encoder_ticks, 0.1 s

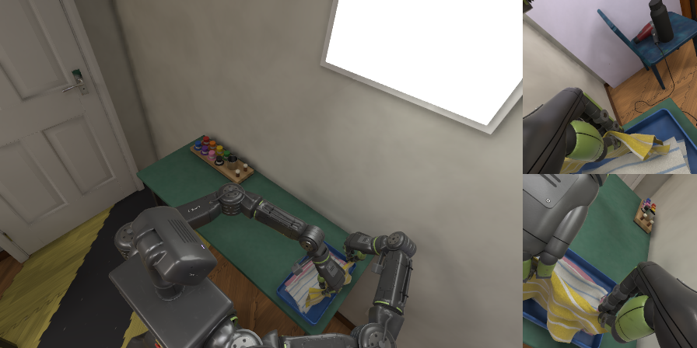R joints 86 46 -76 63 118 -87 -72, 546 -269 145, 1 1 -100, 0 100 1, 0, tips 15 35 123, 21 46 124, 5 45 124, -13 47 122, -28 49 109. L joints 92 -13 -91 68 98 -52 -10, 399 -268 120, 1 0 -100, -2 100 0, 0, tips 14 -39 125, 25 -48 125, 4 -50 125, -13 -47 122, -27 -49 109. Torso joints 331. Base. Camera -64 -327 1076, 54 43 -72, 66 -75 5
3029,2575,1184,2768,3395,1057,1224,0,15,35,123,21,46,124,5,45,124,-13,47,122,-28,49,109,3094,1895,1013,2821,3159,1452,1938,0,14,-39,125,25,-48,125,4,-50,125,-13,-47,122,-27,-49,109,331,0,0,2048

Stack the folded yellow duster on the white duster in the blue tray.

3018,2573,1184,2777,3391,1070,1227,0,17,54,116,19,35,120,5,40,122,-13,48,122,-28,49,109,3085,1903,1008,2829,3152,1459,1939,0,17,-63,115,20,-36,120,5,-44,123,-13,-48,122,-28,-49,109,331,0,0,2048
